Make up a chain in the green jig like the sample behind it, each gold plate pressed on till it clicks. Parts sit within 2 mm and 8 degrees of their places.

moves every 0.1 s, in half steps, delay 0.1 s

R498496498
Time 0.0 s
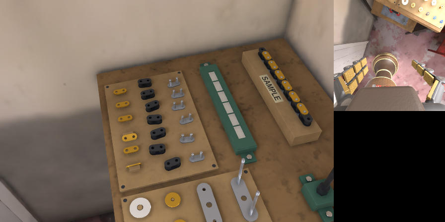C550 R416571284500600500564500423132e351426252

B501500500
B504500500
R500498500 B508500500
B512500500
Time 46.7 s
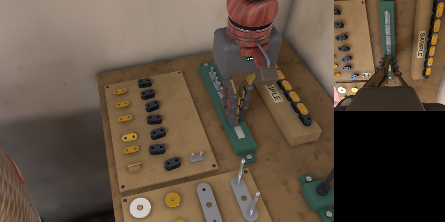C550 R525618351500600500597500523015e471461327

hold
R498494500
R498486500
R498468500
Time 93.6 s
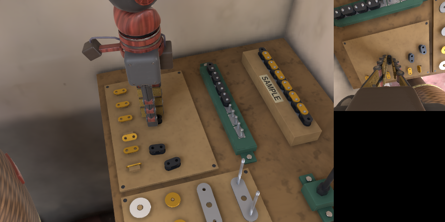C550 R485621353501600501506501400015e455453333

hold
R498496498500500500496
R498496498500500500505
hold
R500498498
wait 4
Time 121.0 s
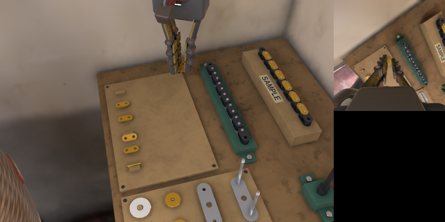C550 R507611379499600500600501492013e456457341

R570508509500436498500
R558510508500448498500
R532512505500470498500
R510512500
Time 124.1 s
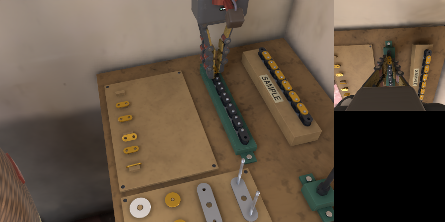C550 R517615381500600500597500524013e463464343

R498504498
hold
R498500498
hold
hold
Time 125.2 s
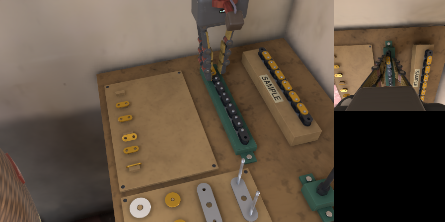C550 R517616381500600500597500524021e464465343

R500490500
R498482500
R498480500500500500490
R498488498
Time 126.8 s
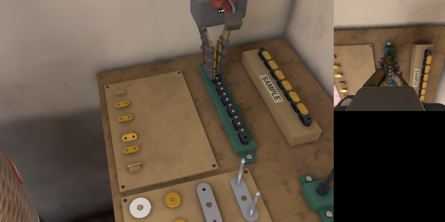C550 R517616381501600501597499524008e464465343

R493522494
R497508497
R498500498
hold
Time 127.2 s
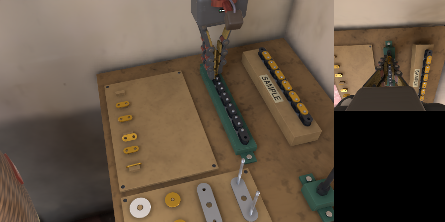C550 R517616381500600500597500524008e464465343

hold
hold
hold
hold
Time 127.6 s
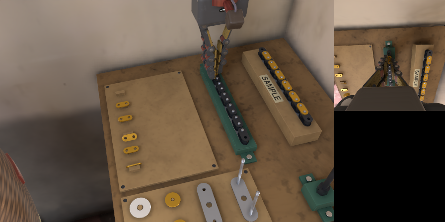C550 R517616381500600500597500524008e463464343

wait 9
R498486498
R495474497500504500516
R475472491502522500500
R451478481500542500500
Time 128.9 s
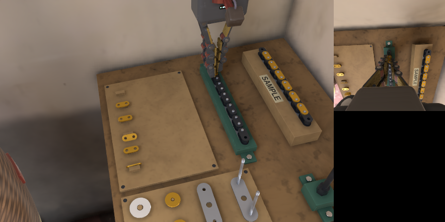C550 R515612380500600501599500517008e461461341

R434484473500558500500
R424486471500568500500
R415492469500576500500
R409496468500582500500
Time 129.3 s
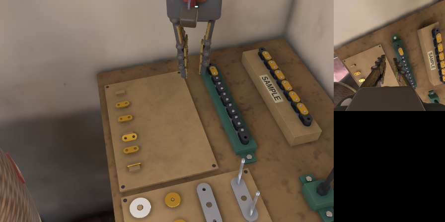C550 R499610374501600501595499468024e452453339

R403502465500586502500
R405504465500586502500
R413508467500580502500
R422512471500572502500
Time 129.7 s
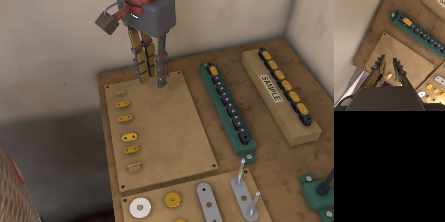C550 R481611368501600501564500423023e444448337

R432516473500564502500
R443516478502552500500
R467518485502530500500
R489516494500510502500
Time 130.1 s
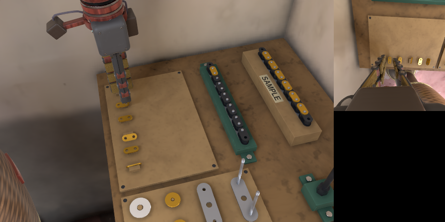C550 R467616363502600501524501403024e440448338

R500508498500502502500
hold
hold
hold
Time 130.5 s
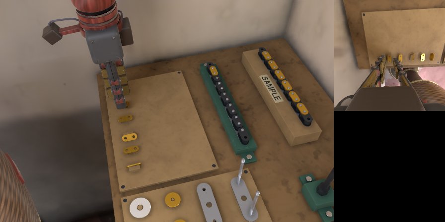C550 R468617363501600501524500403024e441449338

R499508496
R499516496500498500500
R500516498
R502508500
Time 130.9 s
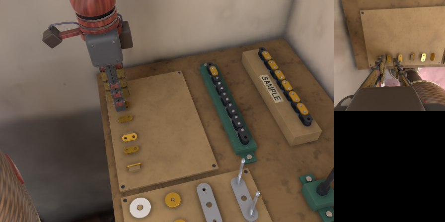C550 R467620363501600500524500403024e443452340

R500504498
R498500498500500500486
R498498498
hold
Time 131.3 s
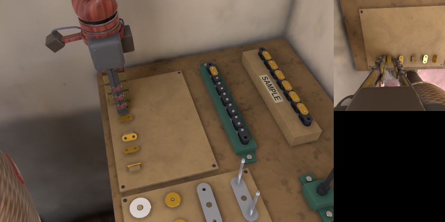C550 R467621363501600500524500403024e443452340

hold
hold
hold
hold
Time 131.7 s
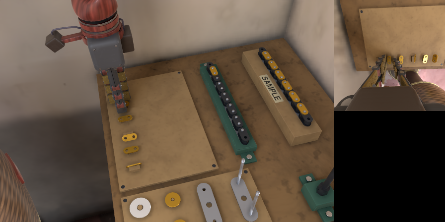C550 R467621363501600500524500403014e443452340

hold
hold
R500498498500500500496
hold
hold
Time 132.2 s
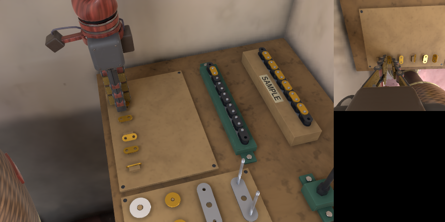C550 R467621363501600500524500403013e443452340

hold
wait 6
R500486498
R505472497500496500500
R524468501500478500500
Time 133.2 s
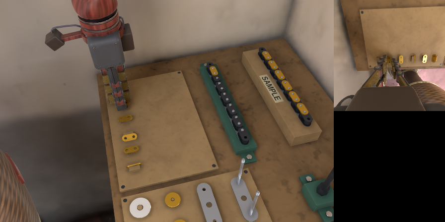C550 R468617363501600500528500404013e442450339

R548470506500458500500
R567474510500444500500
R579476515500434500500
R587480515500424500500
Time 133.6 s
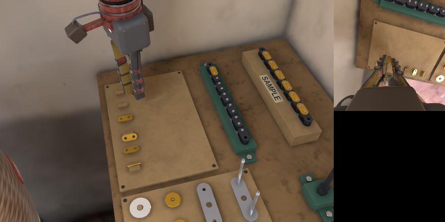C550 R481613366500600500561500421013e446449337

R595482516500416500500
R597488515500414498500
R597492517500416498500
R589498515500420498500
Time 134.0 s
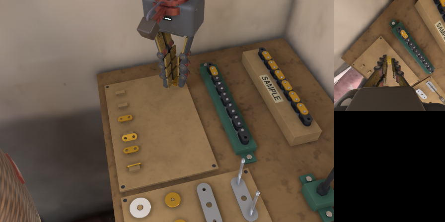C550 R505611370499600500598501479013e455454337

R581504513500428498500
R569508511500438498500
R556510508500448498500
R532512505502468498500
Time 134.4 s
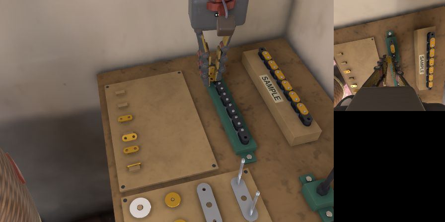C550 R518613373500600500598500519013e463461338

R508514502
R498508500
hold
hold
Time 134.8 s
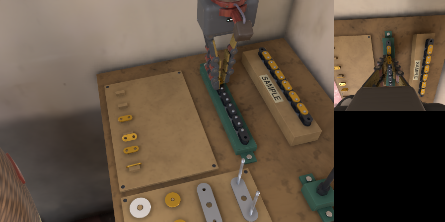C550 R519615373500600501597500524013e465463338

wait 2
R498498498
R498500498
R498502498
R500504498
hold
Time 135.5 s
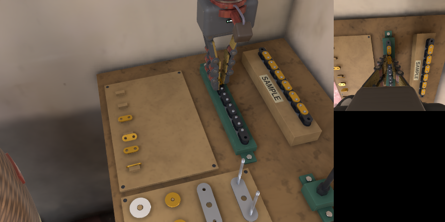C550 R519616373500600501597500524013e465463338

hold
R498498500
R498494500
hold
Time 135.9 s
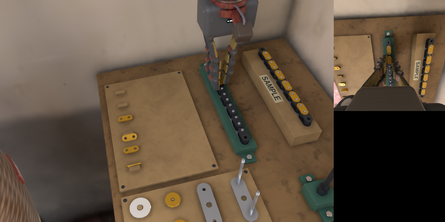C550 R519615373500600501597500523013e465463338

R498494498
hold
hold
hold
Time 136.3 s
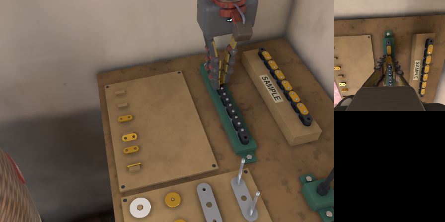C550 R519615373500600501597500523013e465463338

hold
R498496500
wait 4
R498500498
R498502498
R498504498
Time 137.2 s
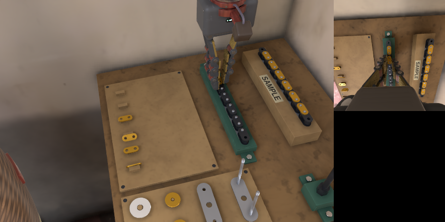C550 R519616373500600501597500523013e465463338

hold
hold
hold
hold
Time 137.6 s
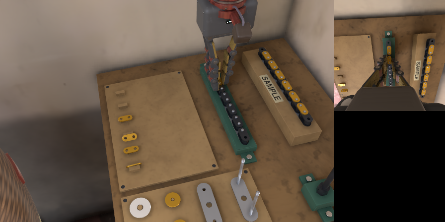C550 R519616373500600501597500523013e465463338

hold
hold
hold
R498500500500500500510
R498500500500500500506
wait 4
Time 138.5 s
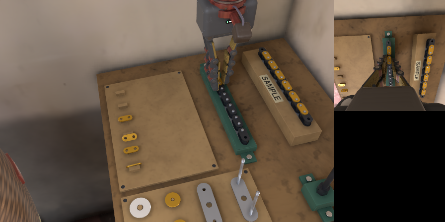C550 R519616373500600501597500523019e465464338

R498494500
R498486500
R500482500500500500490
hold
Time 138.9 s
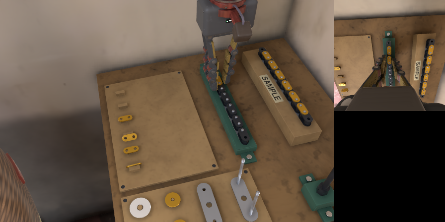C550 R519615373500600501597500523018e464462338

hold
hold
R498500500
R498502500
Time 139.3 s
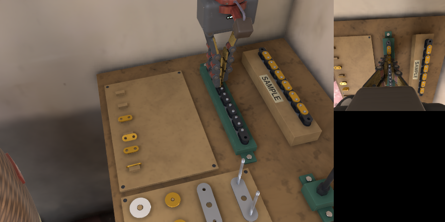C550 R519614373500600500597500523007e464462338

R497506497
R495514495
R495518495
R493524494
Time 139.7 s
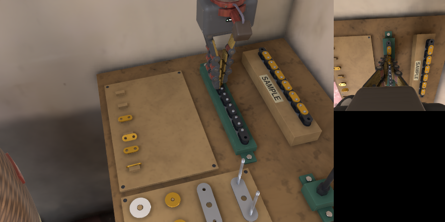C550 R519615373500600501597500524007e465463338

R491528494
R491530494
hold
hold
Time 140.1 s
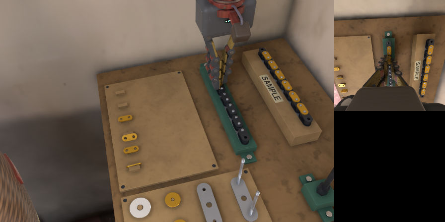C550 R519616373501600501597499523007e465464339

R493522494
R497508497
R498500498
hold
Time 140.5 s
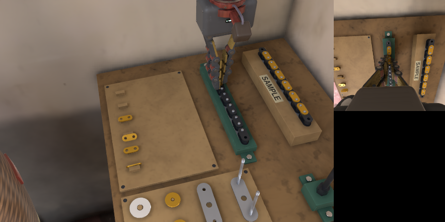C550 R519616373500600500597500523007e465464339

hold
hold
hold
hold
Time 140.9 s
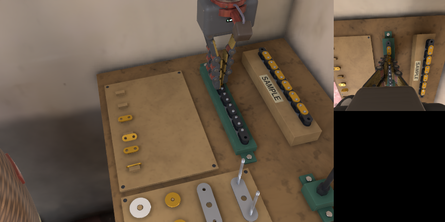C550 R519616373500600501597500524007e465463339

R497486497
R493474496500504500516
R476472489500522498500
R451478479500542500500
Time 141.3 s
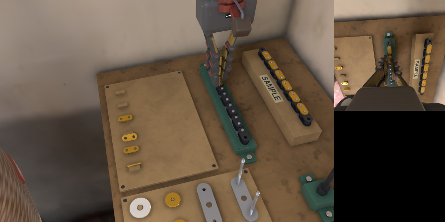C550 R516612372500600501599500512007e462460337

R434484473500558500500
R427486470500568500500
R415494465500576500500
R410496462500584500500
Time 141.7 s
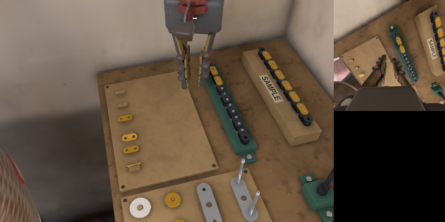C550 R499610365501600501592499461023e454452334

R404502461500586502500
R406504463500586502500
R413510465500580502500
R423512467500572502500
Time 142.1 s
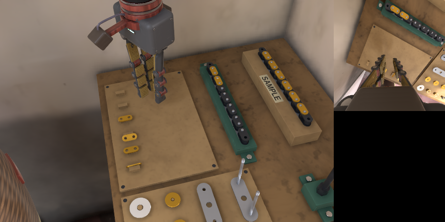C550 R481612358501600500558500418023e445447332

R433514471500564502500
R444516476500552500500
R467518485502530500500
R489516494502512502500
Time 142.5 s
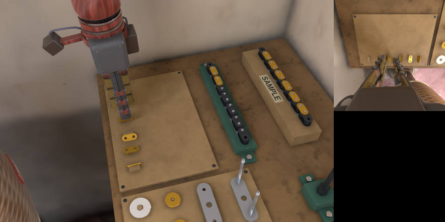C550 R470616354502600501524500403023e443448332

R500508498500502502500
hold
hold
R498498498
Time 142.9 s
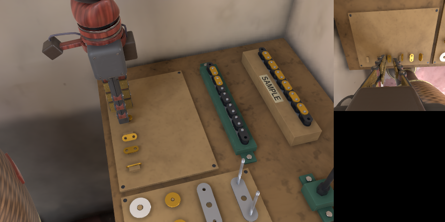C550 R470617354501600500523500403023e444449333

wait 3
R500498498
hold
hold
R500506498
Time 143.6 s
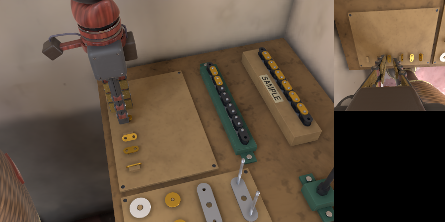C550 R470617354501600500523500403023e444449333

R500514498
R498514498
R498510498
hold
